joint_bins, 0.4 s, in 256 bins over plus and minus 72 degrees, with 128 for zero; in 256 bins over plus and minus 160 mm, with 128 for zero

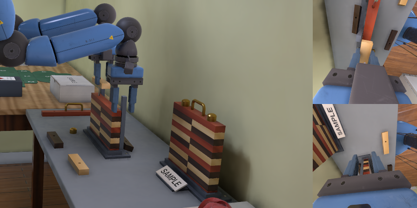R joints 2 13 95 0 -108 -90, 512 -234 190, 0 0 -100, -100 4 0, 40. L joints -22 20 89 0 -108 -68, 526 39 214, 3 -1 -100, -100 -1 -3, 29. Torso joints 831. Base. Camera 85 -1489 520, 38 90 -23, 93 -37 9

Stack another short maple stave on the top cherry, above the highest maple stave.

128 128 128 128 128 128 110 128 128 119 128 135 128 0 128 128 128 128
